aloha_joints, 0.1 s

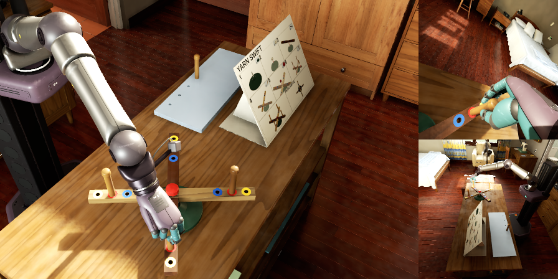R joints 32 66 -9 43 16 37 -9, 693 -415 148, -2 4 -100, 84 -55 -4, 9, tips 15 34 124, 23 58 125, 6 59 125, -10 43 56, -22 42 51. Torso joints 697. Camera 929 -912 979, -20 69 -69, 96 29 2
[0.551, 1.155, -0.163, 0.756, 0.274, 0.638, -0.154, 0.10, 0.015, 0.034, 0.124, 0.023, 0.058, 0.125, 0.006, 0.059, 0.125, -0.010, 0.043, 0.056, -0.022, 0.042, 0.051, 0.697]

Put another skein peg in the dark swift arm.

[0.535, 1.113, -0.168, 0.824, 0.266, 0.582, -0.165, 0.00, 0.017, 0.053, 0.118, 0.022, 0.049, 0.122, 0.006, 0.049, 0.120, -0.011, 0.043, 0.055, -0.021, 0.041, 0.051, 0.697]
